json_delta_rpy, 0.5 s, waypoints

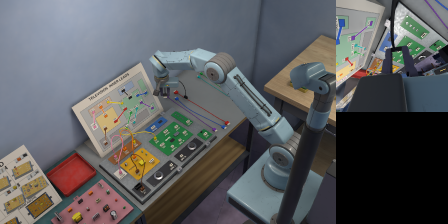R 704 45 178, 1 1 -100, -74 -67 -1, 20. Base. Camera -267 877 1343, 53 -46 -71, -71 -70 -7

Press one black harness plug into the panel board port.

{"arm": {"position": {"x": -24.9, "y": 74.2, "z": -50.8}, "rotation": {"roll": -11.9, "pitch": -10.7, "yaw": 39.0}, "grip": 0.00}}
